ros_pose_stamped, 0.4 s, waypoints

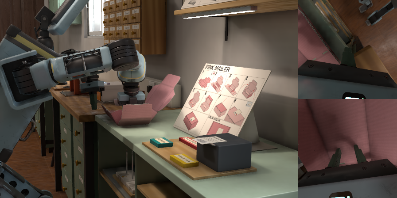R 493 -36 16, 1 17 -99, 100 -4 0, 41. L 366 157 44, 4 -21 -98, -67 72 -18, 0. Base. Camera 69 -1664 362, 29 94 -15, 95 -30 0
right_pose: {position: {x: 0.4931, y: -0.0363, z: 0.0161}, orientation: {x: -0.718, y: -0.690, z: -0.063, w: 0.057}}
right_gripper: {position: 0.0410}
left_pose: {position: {x: 0.3658, y: 0.1569, z: 0.0439}, orientation: {x: 0.359, y: -0.927, z: 0.106, w: 0.019}}
left_gripper: {position: 0.0000}
base: {forward: 0.0000, left: 0.0000, turn_left: 0.000}

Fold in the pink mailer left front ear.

right_pose: {position: {x: 0.4940, y: -0.0366, z: 0.0053}, orientation: {x: -0.718, y: -0.691, z: -0.063, w: 0.055}}
right_gripper: {position: 0.0408}
left_pose: {position: {x: 0.3780, y: 0.1662, z: 0.0347}, orientation: {x: 0.412, y: -0.904, z: 0.107, w: 0.045}}
base: {forward: 0.0000, left: 0.0001, turn_left: 0.000}
